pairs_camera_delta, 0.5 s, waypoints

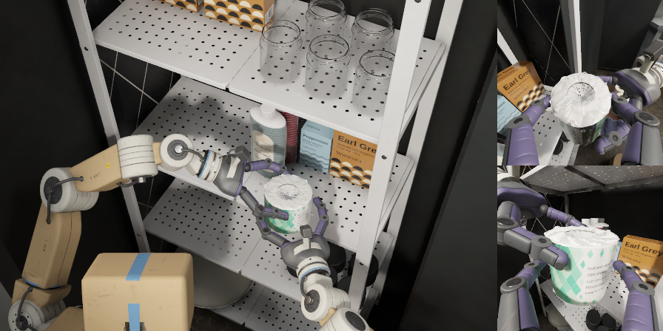R 82 90 1311, -23 -67 71, 97 -20 13, 107, tips 0 -62 147, 0 61 148. L 72 58 1290, 91 35 22, -14 77 -62, 80, tips 0 50 146, 0 -47 147. Camera 1589, -2 -64 -77

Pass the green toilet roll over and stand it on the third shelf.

R: position x=+0 y=-3 z=+2 rotation rx=+0.2 ry=+0.0 rz=+0.1 grip=-11 thumb thumb_x=+0 thumb_y=+9 thumb_z=-1 index index_x=+0 index_y=-8 index_z=-1 | L: position x=+0 y=+0 z=+0 grip=-15 thumb thumb_x=+0 thumb_y=-12 thumb_z=+0 index index_x=+0 index_y=+19 index_z=-1
